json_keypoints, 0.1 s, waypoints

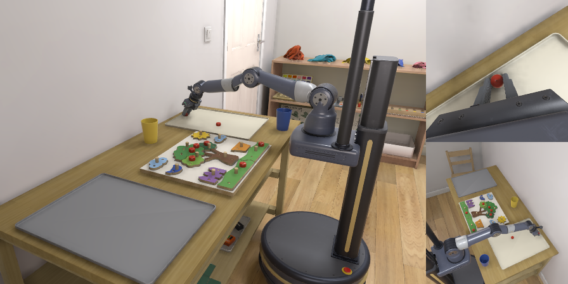R 864 -113 843, 55 -18 -82, -31 -95 0, 28. Base. Camera -78 1533 1449, 38 -84 -39, -91 -42 1
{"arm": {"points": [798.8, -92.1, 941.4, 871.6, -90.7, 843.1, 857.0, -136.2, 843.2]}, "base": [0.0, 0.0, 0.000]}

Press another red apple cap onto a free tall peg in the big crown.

{"arm": {"points": [796.1, -87.0, 974.1, 864.6, -98.0, 875.7, 858.5, -117.1, 875.6]}, "base": [0.1, -0.7, 0.000]}
